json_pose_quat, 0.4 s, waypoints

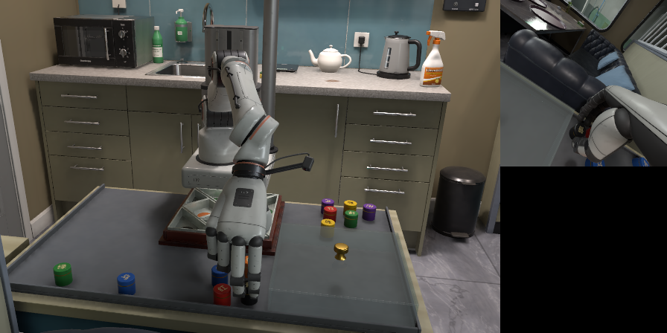R 871 232 835, 0 0 -100, 100 -3 0, 37, tips 21 38 177, 34 96 178, 9 96 178, -14 57 94, -31 55 84. Base. Camera 1637 336 1363, -93 -13 -36, -15 99 2
{"arm": {"position": [0.871, 0.232, 0.835], "rotation": [0.001, -0.718, -0.696, 0.000], "gripper": 0.037, "thumb": [0.021, 0.038, 0.177], "index": [0.034, 0.096, 0.178], "middle": [0.009, 0.096, 0.178], "ring": [-0.014, 0.057, 0.094], "little": [-0.031, 0.055, 0.084]}, "base": [0.000, 0.000, 0.000]}

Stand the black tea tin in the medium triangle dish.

{"arm": {"position": [0.871, 0.233, 0.830], "gripper": 0.012, "thumb": [0.021, 0.045, 0.177], "index": [0.034, 0.086, 0.178], "middle": [0.009, 0.088, 0.178], "ring": [-0.014, 0.058, 0.094], "little": [-0.030, 0.055, 0.084]}}
